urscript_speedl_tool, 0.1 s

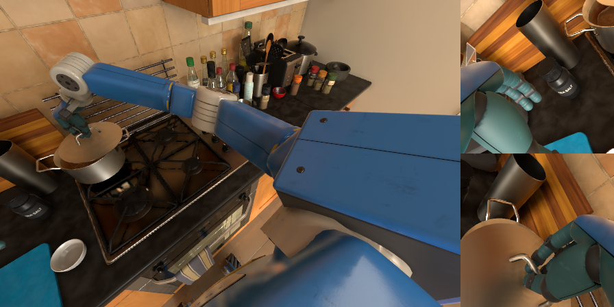R -454 395 404, 1 100 0, -98 1 18, 0, tips 15 45 123, 21 59 124, 4 48 125. L -510 398 112, -1 100 0, 83 0 -56, 72, tips 15 -3 125, 21 -91 125, 4 -90 125. Base. Camera 590, 0 77 64, 100 0 0

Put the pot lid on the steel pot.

speedl(in_tool([0.034, 0.107, 0.009, 0.00, 0.00, 0.00]), a=5) # right
rq_move(255) # right
set_thumb([0.000, 0.000, 0.000]) # right
set_index([0.000, 0.000, 0.000]) # right
set_middle([0.000, 0.000, 0.000]) # right
speedl(in_tool([0.000, 0.000, 0.000, 0.00, 0.00, 0.00]), a=5) # left
rq_move(63) # left
set_thumb([0.000, 0.000, 0.000]) # left
set_index([0.000, 0.000, 0.000]) # left
set_middle([0.000, 0.000, 0.000]) # left
set_base([0.000, 0.000, 0.00])
